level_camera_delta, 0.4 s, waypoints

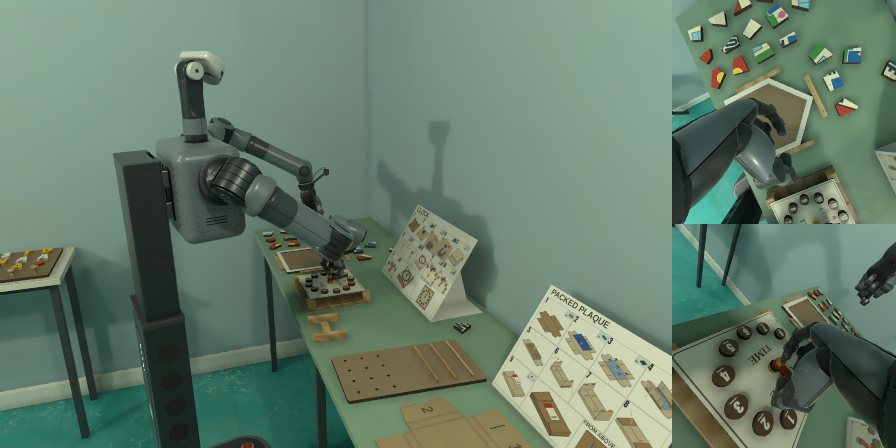R -21 758 1670, 0 100 1, -56 -1 83, 13, tips 18 25 107, 26 66 107, 6 44 75, -13 40 67. L -74 639 1950, 41 71 -58, 27 -70 -66, 14, tips 17 -25 107, 26 -68 109, 6 -44 74, -13 -40 67. Base. Camera 830, -1 32 95, 100 2 0

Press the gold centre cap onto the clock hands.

R501494499499500499501t500500500i500502503m500500500r500500500 L501501501500500500499t500500500i500501500m500500500r500500500 B500500500
